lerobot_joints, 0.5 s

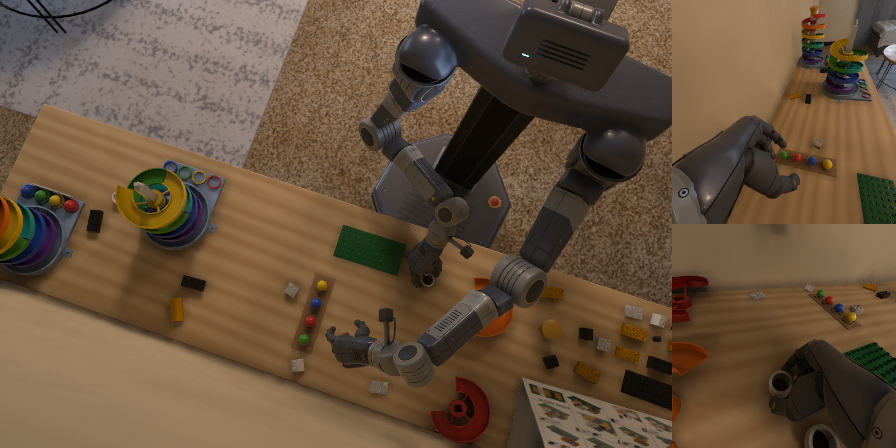R joints 31 13 -95 96 -27 -75 108, 401 50 741, 21 42 -88, 87 -50 -3, 25, tips 15 19 124, 15 75 126, 6 43 74, -10 40 66, -21 39 60. L joints -6 79 -38 26 74 -75 -16, 639 -86 977, -35 -30 -89, -70 72 3, 27, tips 15 -17 125, 15 -76 126, 6 -43 74, -10 -40 66, -22 -39 60. Torso joints 546. Base. Camera 677 -87 2250, -19 -11 -98, -49 87 0
{"right_j1.pos": 31.2, "right_j2.pos": 12.6, "right_j3.pos": -94.7, "right_j4.pos": 96.4, "right_j5.pos": -26.9, "right_j6.pos": -74.8, "right_j7.pos": 108.0, "right_grip.pos": 26, "right_thumb_x.pos": 15.1, "right_thumb_y.pos": 19.2, "right_thumb_z.pos": 124.2, "right_index_x.pos": 15.2, "right_index_y.pos": 75.3, "right_index_z.pos": 125.6, "right_middle_x.pos": 6.4, "right_middle_y.pos": 43.4, "right_middle_z.pos": 74.4, "right_ring_x.pos": -9.9, "right_ring_y.pos": 40.1, "right_ring_z.pos": 66.1, "right_little_x.pos": -21.5, "right_little_y.pos": 38.6, "right_little_z.pos": 60.0, "left_j1.pos": -6.5, "left_j2.pos": 79.1, "left_j3.pos": -38.3, "left_j4.pos": 25.8, "left_j5.pos": 74.1, "left_j6.pos": -74.8, "left_j7.pos": -15.9, "left_grip.pos": 28, "left_thumb_x.pos": 15.2, "left_thumb_y.pos": -17.4, "left_thumb_z.pos": 124.6, "left_index_x.pos": 15.3, "left_index_y.pos": -75.9, "left_index_z.pos": 125.7, "left_middle_x.pos": 6.1, "left_middle_y.pos": -43.4, "left_middle_z.pos": 74.0, "left_ring_x.pos": -10.0, "left_ring_y.pos": -39.9, "left_ring_z.pos": 66.0, "left_little_x.pos": -21.6, "left_little_y.pos": -39.5, "left_little_z.pos": 59.7, "t1.pos": 545.5, "forward.pos": 0.0, "left.pos": 0.0, "turn_left.pos": 0.0}

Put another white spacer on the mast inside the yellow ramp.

{"right_j1.pos": 31.2, "right_j2.pos": 12.6, "right_j3.pos": -94.7, "right_j4.pos": 96.4, "right_j5.pos": -26.9, "right_j6.pos": -74.8, "right_j7.pos": 108.0, "right_grip.pos": 5, "right_thumb_x.pos": 16.1, "right_thumb_y.pos": 30.5, "right_thumb_z.pos": 122.5, "right_index_x.pos": 16.1, "right_index_y.pos": 61.6, "right_index_z.pos": 123.0, "right_middle_x.pos": 6.4, "right_middle_y.pos": 43.3, "right_middle_z.pos": 71.4, "right_ring_x.pos": -9.9, "right_ring_y.pos": 40.1, "right_ring_z.pos": 63.1, "right_little_x.pos": -20.5, "right_little_y.pos": 38.6, "right_little_z.pos": 57.0, "left_j1.pos": -6.5, "left_j2.pos": 79.1, "left_j3.pos": -38.3, "left_j4.pos": 25.8, "left_j5.pos": 74.1, "left_j6.pos": -74.8, "left_j7.pos": -15.9, "left_grip.pos": 28, "left_thumb_x.pos": 15.2, "left_thumb_y.pos": -17.2, "left_thumb_z.pos": 124.7, "left_index_x.pos": 15.2, "left_index_y.pos": -74.9, "left_index_z.pos": 125.7, "left_middle_x.pos": 6.1, "left_middle_y.pos": -43.4, "left_middle_z.pos": 74.2, "left_ring_x.pos": -10.0, "left_ring_y.pos": -39.8, "left_ring_z.pos": 66.0, "left_little_x.pos": -21.4, "left_little_y.pos": -39.5, "left_little_z.pos": 59.7, "t1.pos": 545.5, "forward.pos": 0.1, "left.pos": -0.2, "turn_left.pos": 0.0}
